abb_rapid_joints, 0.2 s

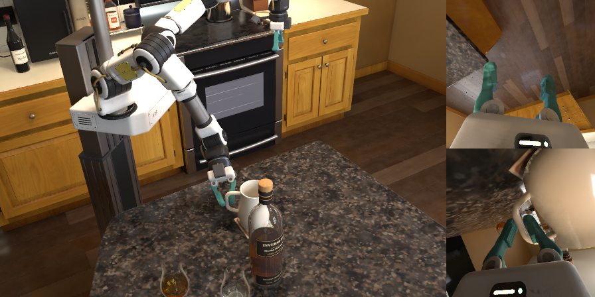R joints 28 53 21 114 58 -60 -12, 483 -366 80, 39 -73 -57, 92 34 20, 10. L joints 65 63 93 85 116 -95 -157, 495 290 307, 0 0 -100, 0 100 0, 72. Torso joints 825. Camera 810 -1297 890, -28 79 -54, 95 30 -5
T_ROB_R: MoveAbsJ [28.2,53.1,21.3,114.0,58.3,-60.1,-11.6], vmax, fine, tool0;
T_ROB_R: g_MoveTo 10.1;
T_ROB_L: MoveAbsJ [64.6,63.3,93.3,85.3,116.4,-95.0,-157.3], vmax, fine, tool0;
T_ROB_L: g_MoveTo 72.0;
Set_torso [825.2];

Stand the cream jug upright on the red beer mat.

T_ROB_R: MoveAbsJ [28.2,53.3,21.2,113.7,58.2,-59.9,-11.7], vmax, fine, tool0;
T_ROB_R: g_MoveTo 24.2;
